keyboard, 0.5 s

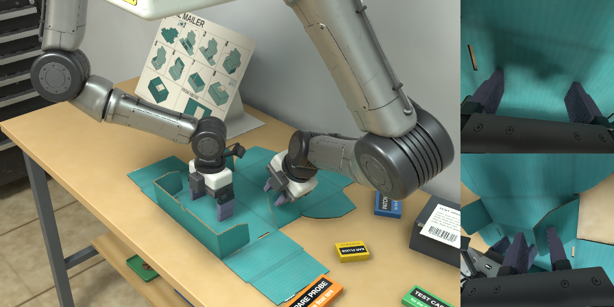R 102 707 966, -31 87 39, 55 50 -67, 30. L -46 759 996, 0 100 0, 63 0 -78, 90. Base. Camera 773, 0 53 85, 100 0 0

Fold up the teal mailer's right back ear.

R> a12 f36 w15 x2
